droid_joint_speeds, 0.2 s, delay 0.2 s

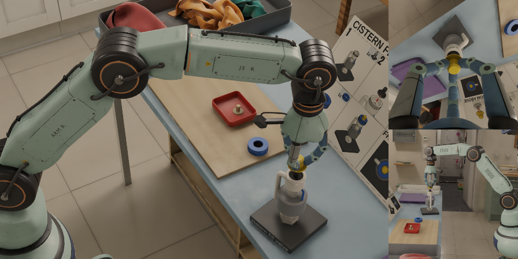R joints 24 27 61 5 82 -62, 524 -222 219, 1 0 -100, 79 61 1, 17, tips 0 -16 146, 16 9 146, -14 7 146. Torso joints 160. Base. Camera -10 -906 1131, 28 66 -70, 91 -40 -1

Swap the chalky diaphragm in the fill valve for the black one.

[0.00, 0.02, 0.11, 0.00, -0.13, -0.22, 0.98, 0.000, 0.000, 0.000, 0.009, -0.007, 0.000, 0.000, 0.000, 0.000, 0.000, 0.000, 0.000, 0.00]
